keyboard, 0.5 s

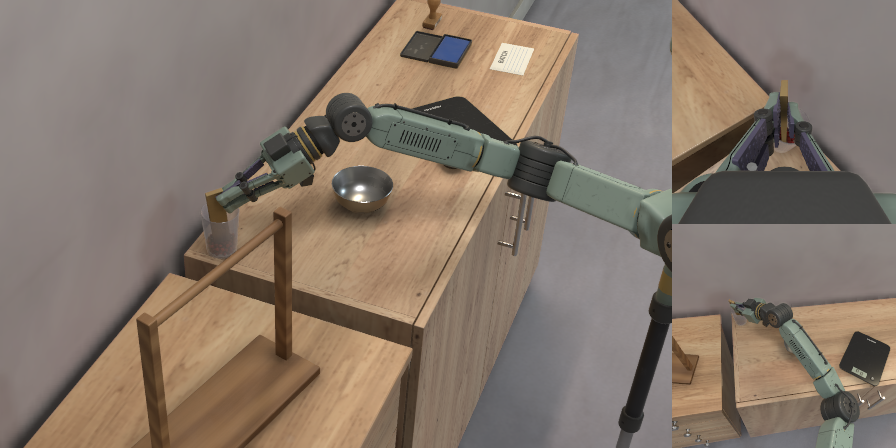R -158 1155 1521, -83 47 -30, -42 -16 89, 8. Camera 1281, 1 62 78, 100 -2 0

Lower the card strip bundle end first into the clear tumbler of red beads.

> z34
